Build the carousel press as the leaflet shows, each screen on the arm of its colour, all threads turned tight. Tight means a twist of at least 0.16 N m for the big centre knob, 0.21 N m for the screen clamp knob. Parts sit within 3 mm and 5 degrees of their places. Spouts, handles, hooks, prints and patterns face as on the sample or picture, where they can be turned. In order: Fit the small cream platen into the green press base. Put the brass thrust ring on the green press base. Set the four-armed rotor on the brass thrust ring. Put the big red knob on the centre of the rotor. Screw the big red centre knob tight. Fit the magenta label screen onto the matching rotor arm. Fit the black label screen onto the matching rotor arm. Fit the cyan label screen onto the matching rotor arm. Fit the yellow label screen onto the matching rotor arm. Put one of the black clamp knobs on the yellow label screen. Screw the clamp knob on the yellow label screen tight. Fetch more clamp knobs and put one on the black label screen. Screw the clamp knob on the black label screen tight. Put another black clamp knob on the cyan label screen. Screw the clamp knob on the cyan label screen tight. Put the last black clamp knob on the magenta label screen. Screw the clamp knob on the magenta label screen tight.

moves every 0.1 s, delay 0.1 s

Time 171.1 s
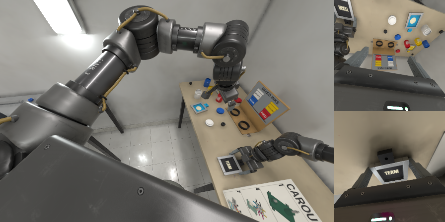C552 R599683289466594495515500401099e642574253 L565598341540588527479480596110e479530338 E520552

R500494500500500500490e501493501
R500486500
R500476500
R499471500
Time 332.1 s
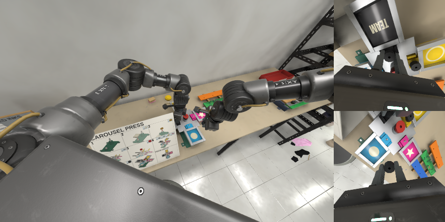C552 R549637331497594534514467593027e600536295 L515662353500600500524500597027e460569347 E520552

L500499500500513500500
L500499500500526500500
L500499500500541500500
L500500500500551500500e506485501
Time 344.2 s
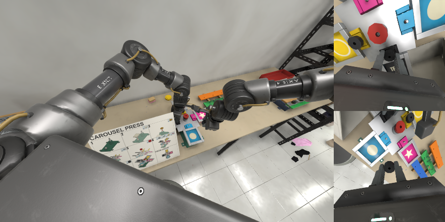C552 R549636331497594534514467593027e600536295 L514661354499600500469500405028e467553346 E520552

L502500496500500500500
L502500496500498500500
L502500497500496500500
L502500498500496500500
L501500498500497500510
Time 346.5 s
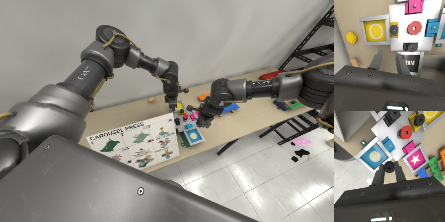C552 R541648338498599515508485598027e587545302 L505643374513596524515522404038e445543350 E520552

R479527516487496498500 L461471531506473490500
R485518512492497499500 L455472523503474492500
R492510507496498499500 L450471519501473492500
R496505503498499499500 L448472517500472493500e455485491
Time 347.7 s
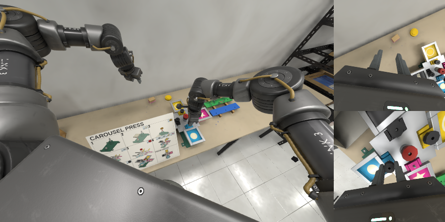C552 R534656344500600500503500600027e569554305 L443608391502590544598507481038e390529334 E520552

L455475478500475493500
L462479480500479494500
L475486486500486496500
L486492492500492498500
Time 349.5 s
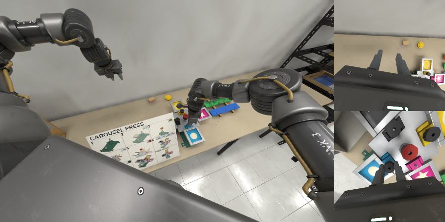C552 R533658344500600500512500599027e570555305 L426599383496589545599497514038e376528325 E520552

hold
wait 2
R501501500
R501502500
R500503500500501499500
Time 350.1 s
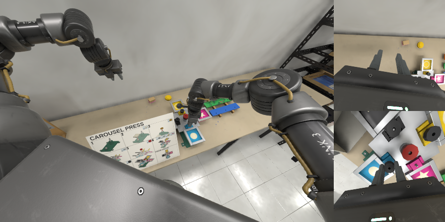C552 R534658344500600500512500599027e570556305 L426599383496589545599497514038e376528325 E520552

R500505500
R500506500
hold
R500503499
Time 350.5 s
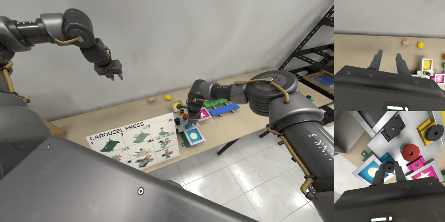C552 R534660344501600500513500599027e569557306 L426599383496589545599497514038e377528325 E520552

hold
hold
hold
hold
hold
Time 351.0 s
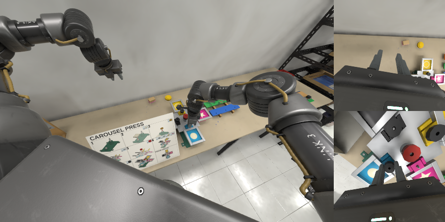C552 R533660344501600500513500599027e569557305 L426599383496589545599497514038e376528324 E520552

hold
R500499499
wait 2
L500499499
hold
R501501499
R501502499
R501503499
R501503499
R500502498500506500500
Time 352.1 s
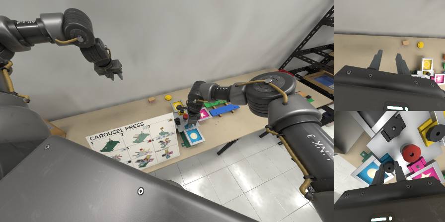C552 R534661344500600500513500599027e569558305 L426599383496589545599497514038e376528324 E520552

R500502498500517500500
R500502499500532500500 L501500500
R501502499500545500500
R501502499500552500500
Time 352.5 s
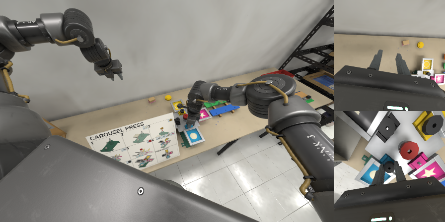C552 R533661344500600500542500591027e570561305 L426599383496589545599497514038e377528324 E520552

R501502499500555500500
R501502498500555500500
R501502498500556500500
R501502498499555500500
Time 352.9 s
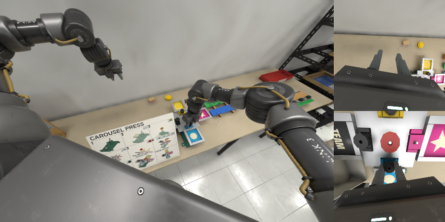C552 R533661344500600500593500537027e572567304 L426599383496589545599497514038e377528324 E520552

R501502498499556500500
R501502498500556500500e501507499
R501502498500556500500e499501501
R501502498499556500500e498500501
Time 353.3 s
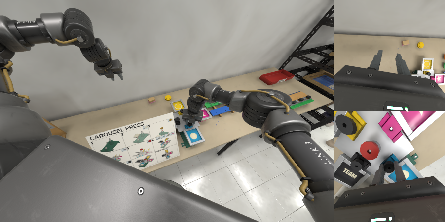C552 R534661344500600500592500462027e573570304 L426599383496589545599497514038e377528325 E520552

R500502498499556500500e499500500
R500502498500556500500
R500502499500555500500e501501499
R501502499499556500500e498501500
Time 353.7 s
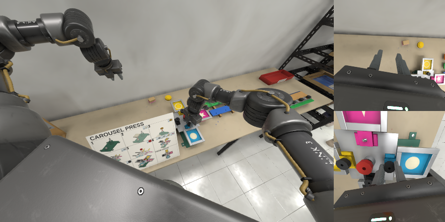C552 R533661344500600501540501408027e573570303 L426599383496589545599497514038e377528325 E520552

R501502499499556500500e498501500
R501502499500556500500e499501501
R501502499500556500500e501501500
R501502499499555500500e500501499
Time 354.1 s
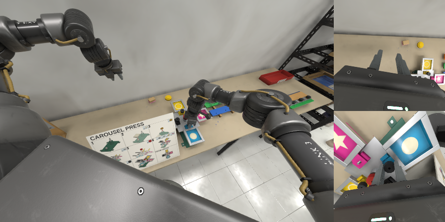C552 R534661344500600501464501407027e573570304 L426599383496589545599497514038e377528325 E520552

R501502499499555500500e500502499
R501502499500555500500e500502500
R501502499500556500500e500500500
R501502499500550500500
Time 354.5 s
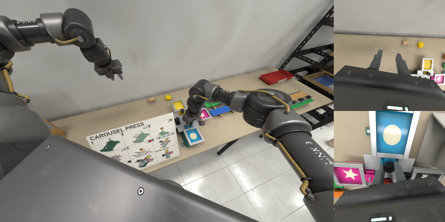C552 R533661344500600501409500458027e573570304 L426599383496589545599497514038e377528325 E520552

R501502500499542500500
R501502500499528500500
hold
R501502499500504500500
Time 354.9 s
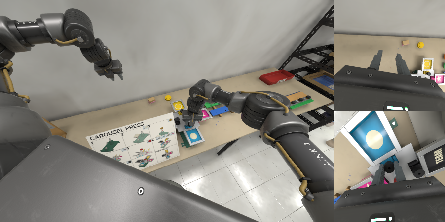C552 R533661344500600500400500505027e573572303 L426599383496589545599497514038e377528325 E520552

hold
hold
R501501499500488500511e499495502
R501500499500474500500
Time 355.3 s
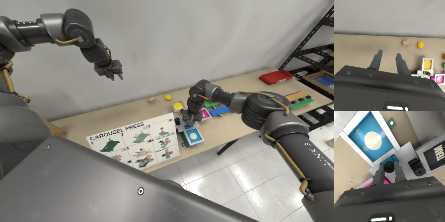C552 R533661344500600500400500507027e573572303 L426599383496589545599497514038e377528325 E520552

R501500499500459500500
R500499501500450500500
R500499500500445500500e496484504
R499499500500444500500
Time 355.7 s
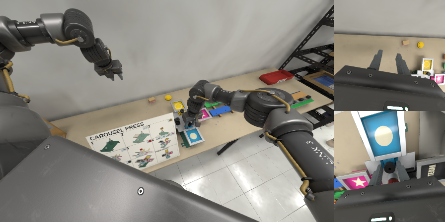C552 R533661343500600500413500450038e572567304 L426599383496589545599497514038e376528325 E520552

R500499499500443500500
R500499500500444500500
R501499500500444500500
R500500500500444500500e492483501
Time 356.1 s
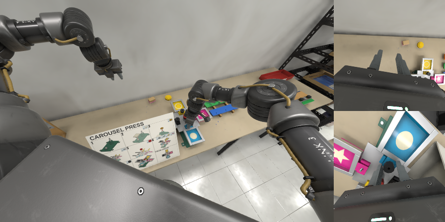C552 R533661343500600500465500406038e571562305 L426598383496589545599497514038e377528325 E520552

R500500500500444500500e494489501
R500500499500443500500e497495501
R500500500500443500500e499500500
R501499500501444500500e501499501
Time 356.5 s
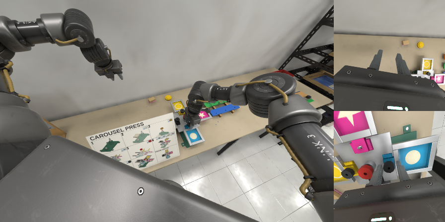C552 R533661343500600500551500414038e569558305 L426599383496589545599497514038e377528325 E520552

R501500500500444500500e501502499
R501500500500445500500e501501499
R500499500500444500500e499500501
R499500499500444500500e499499500
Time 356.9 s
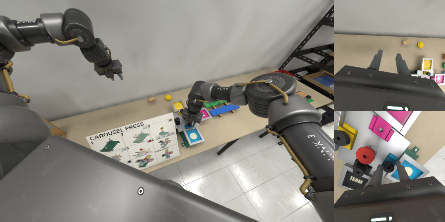C552 R534661343500600500597500476038e569558305 L426599383496589545599497514038e376528325 E520552

R499500500500443500500e499501500
R500500500500443500500e500500499
R501499500500444500500e500499500
R501500499500444500500e500498500
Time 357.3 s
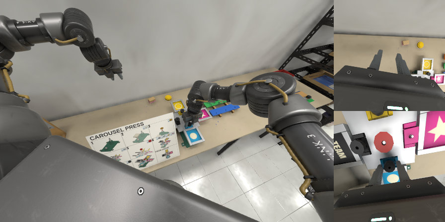C552 R533661343500600500585500553038e569558305 L426599383496589545599497514038e377528325 E520552

R500500500500444500500e500501500
R500500500500445500500e501501499
R500500500500454500500e501502500
R500500500500465500462
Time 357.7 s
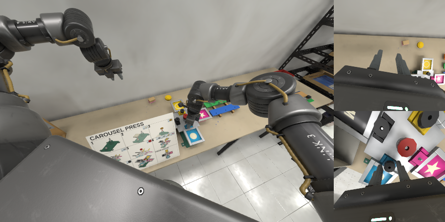C552 R534661343501600500524500597038e569558305 L426599383496589545599497514038e377528325 E520552

R500500500500480500500
R500499500
hold
R500500499500502500500
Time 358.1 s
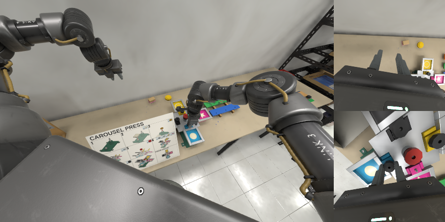C552 R533661344501600500500500600027e569557305 L426598383496589545599497514038e376528324 E520552

R500500499500512500500
R501500499500526500500
R501500499500541501500
R501500499500551500500
